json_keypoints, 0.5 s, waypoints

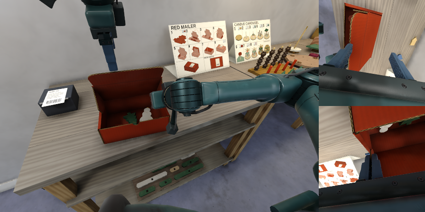R 482 -142 114, 79 -1 -61, 1 100 1, 3. L 497 -3 281, 27 0 -96, 96 -2 27, 86. Base. Camera 110 -24 408, 74 -21 -64, -28 -96 0
{"right": {"points": [387.7, -141.1, 187.9, 482.3, -153.3, 114.2, 482.5, -130.3, 114.3]}, "left": {"points": [464.3, -2.9, 396.6, 547.4, -3.9, 295.3, 445.8, -1.6, 266.9]}, "base": [0.0, 0.0, 0.000]}

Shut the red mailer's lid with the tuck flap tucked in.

{"right": {"points": [391.0, -140.4, 185.5, 483.2, -154.6, 108.9, 483.6, -128.8, 109.0]}, "left": {"points": [478.5, -23.1, 358.5, 559.2, -25.1, 255.1, 456.9, -22.9, 229.2]}, "base": [0.1, 0.2, 0.000]}
